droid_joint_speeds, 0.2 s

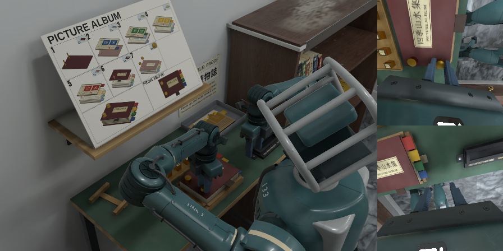R joints 98 70 -76 140 -71 102 -98, 277 -243 112, -1 0 -100, -17 -99 1, 46. L joints 115 9 -103 105 112 -76 159, 345 -37 82, 0 0 -100, -93 38 0, 21. Torso joints 255. Base. Camera -75 708 970, 43 -67 -61, -84 -54 0

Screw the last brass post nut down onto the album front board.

[0.00, 0.00, 0.00, 0.00, 0.00, 0.00, 0.00, 0.58, -0.01, 0.00, -0.01, 0.01, -0.02, 0.02, 0.00, 1.00, 0.000, 0.000, 0.000, 0.00]
